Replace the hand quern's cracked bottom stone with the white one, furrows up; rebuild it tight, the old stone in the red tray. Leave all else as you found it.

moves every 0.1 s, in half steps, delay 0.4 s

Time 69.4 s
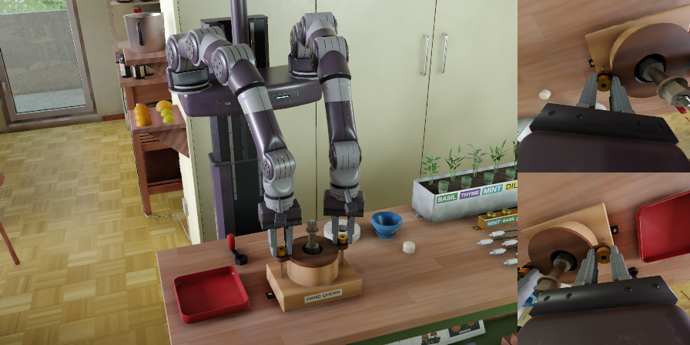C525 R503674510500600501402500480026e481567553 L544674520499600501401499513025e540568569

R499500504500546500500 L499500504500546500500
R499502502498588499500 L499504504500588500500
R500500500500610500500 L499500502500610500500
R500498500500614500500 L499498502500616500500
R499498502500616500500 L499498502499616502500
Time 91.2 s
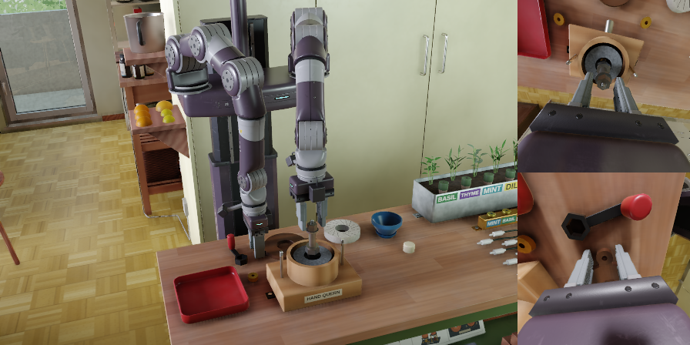C525 R488704556500600500474500597042e485577560 L525660514500600500596500528039e528561570

hold
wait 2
R501486498498508499500 L499490502
R505470495495518497500 L499480502
R520450480492534492500 L499460502
R534436463488548489500 L499442502
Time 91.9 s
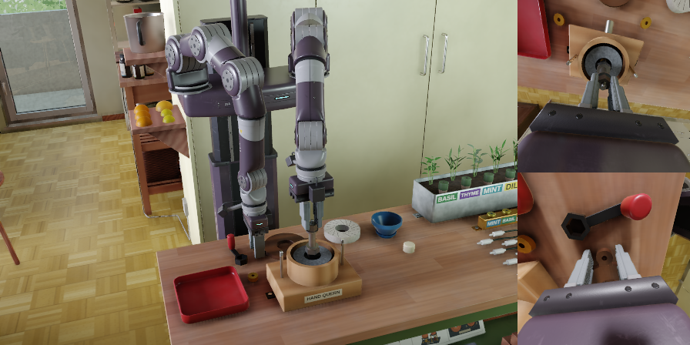C525 R488704556500600500474500597042e485577560 L525660515500600500596500528021e528561570

R549430447488558484500 L499422502
R557432438487562480497 L502410501
R563432432488564476500 L510408503
R563432432490564475500 L521420506
R565432432492564473500 L544460514
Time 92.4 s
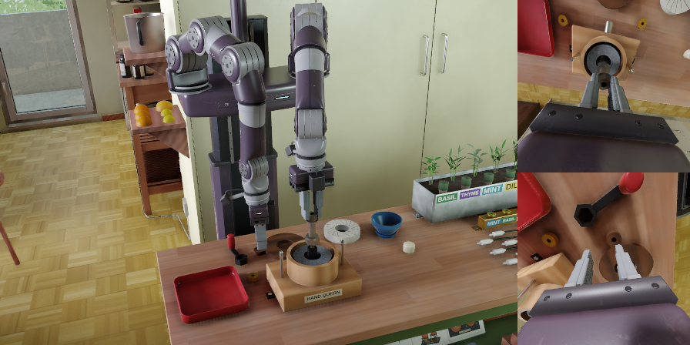C525 R493693550506600492502508600042e486568561 L524651515500600500596500528021e528555571

R565434432493562471500 L567500520
R567450426495558470500 L583534524
R565470426497550472500 L587550523
R552490435496530483500 L589562525500500500500
R537502452498512493500 L589562525
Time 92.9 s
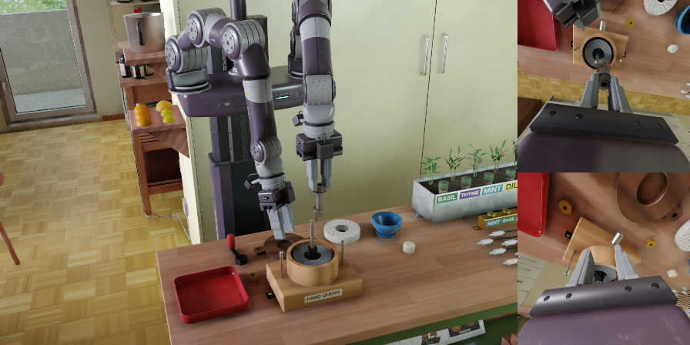C525 R507677534517596478554510584039e487555563 L529634516500600500596500528021e531541575

R519506476 L586562527
R508502494 L587560525
L588560527
L587558525
L587560525
